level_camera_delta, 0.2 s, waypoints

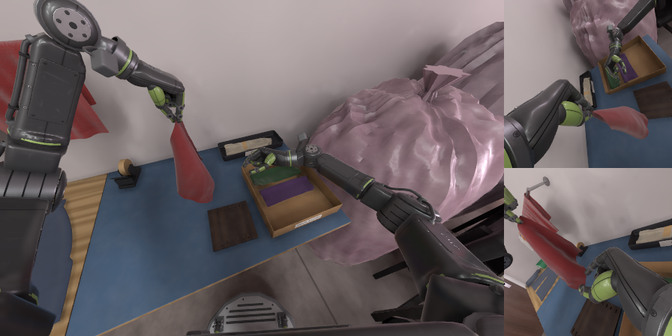R -10 432 415, -80 25 -55, -57 1 82, 12, tips 15 27 124, 15 66 126, 6 44 74, -10 40 66, -21 39 59. L -200 230 401, -7 99 7, -81 -2 -59, 0, tips 9 -43 124, 17 -52 126, 6 -45 63, -10 -43 56, -22 -41 51. Base. Head -3 46. Camera 1424, 0 72 69, 100 0 0

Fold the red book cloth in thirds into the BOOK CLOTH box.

R500500500501500499501t500499500i500500500m500500500r500500500l500500500 L504499496500516501500t507482494i503518492m500500500r500500500l500500500 B500500500 E496500
